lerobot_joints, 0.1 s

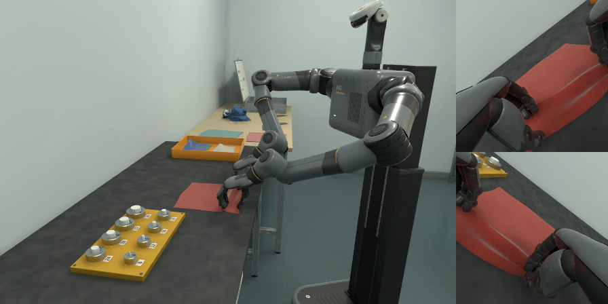R joints 81 48 -117 119 24 -71 138, 511 -80 15, 8 5 -100, 94 -33 6, 0, tips 17 40 122, 24 54 123, 6 55 123, -13 52 121. L joints 51 57 -83 105 18 -31 70, 583 76 20, 10 -14 -98, -88 45 -16, 29, tips 17 -23 123, 25 -69 124, 6 -69 125, -15 -69 121. Torso joints 706. Base. Camera 851 1127 523, -22 -93 -28, -97 23 2
{"right_j1.pos": 81.2, "right_j2.pos": 48.1, "right_j3.pos": -117.5, "right_j4.pos": 118.8, "right_j5.pos": 24.3, "right_j6.pos": -70.9, "right_j7.pos": 137.6, "right_grip.pos": 0, "right_thumb_x.pos": 17.5, "right_thumb_y.pos": 40.3, "right_thumb_z.pos": 121.5, "right_index_x.pos": 24.1, "right_index_y.pos": 53.5, "right_index_z.pos": 123.2, "right_middle_x.pos": 5.6, "right_middle_y.pos": 55.3, "right_middle_z.pos": 123.0, "right_ring_x.pos": -13.0, "right_ring_y.pos": 52.3, "right_ring_z.pos": 120.9, "left_j1.pos": 50.8, "left_j2.pos": 57.2, "left_j3.pos": -82.8, "left_j4.pos": 104.6, "left_j5.pos": 18.2, "left_j6.pos": -31.1, "left_j7.pos": 70.1, "left_grip.pos": 31, "left_thumb_x.pos": 17.4, "left_thumb_y.pos": -22.7, "left_thumb_z.pos": 123.2, "left_index_x.pos": 25.5, "left_index_y.pos": -68.6, "left_index_z.pos": 124.5, "left_middle_x.pos": 5.6, "left_middle_y.pos": -68.8, "left_middle_z.pos": 124.6, "left_ring_x.pos": -14.5, "left_ring_y.pos": -68.8, "left_ring_z.pos": 121.2, "t1.pos": 706.2, "forward.pos": 0.0, "left.pos": 0.0, "turn_left.pos": 0.0}

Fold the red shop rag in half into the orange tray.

{"right_j1.pos": 81.0, "right_j2.pos": 47.9, "right_j3.pos": -117.6, "right_j4.pos": 118.3, "right_j5.pos": 24.4, "right_j6.pos": -70.6, "right_j7.pos": 137.5, "right_grip.pos": 0, "right_thumb_x.pos": 19.6, "right_thumb_y.pos": 58.1, "right_thumb_z.pos": 113.9, "right_index_x.pos": 23.2, "right_index_y.pos": 43.3, "right_index_z.pos": 118.6, "right_middle_x.pos": 5.6, "right_middle_y.pos": 50.3, "right_middle_z.pos": 121.5, "right_ring_x.pos": -13.1, "right_ring_y.pos": 51.6, "right_ring_z.pos": 120.8, "left_j1.pos": 52.9, "left_j2.pos": 56.8, "left_j3.pos": -85.0, "left_j4.pos": 103.4, "left_j5.pos": 19.7, "left_j6.pos": -30.5, "left_j7.pos": 70.5, "left_grip.pos": 36, "left_thumb_x.pos": 15.6, "left_thumb_y.pos": -19.9, "left_thumb_z.pos": 122.9, "left_index_x.pos": 25.3, "left_index_y.pos": -70.8, "left_index_z.pos": 124.6, "left_middle_x.pos": 5.6, "left_middle_y.pos": -71.0, "left_middle_z.pos": 124.6, "left_ring_x.pos": -14.3, "left_ring_y.pos": -70.9, "left_ring_z.pos": 121.2, "t1.pos": 706.8, "forward.pos": -0.1, "left.pos": 0.0, "turn_left.pos": 0.0}
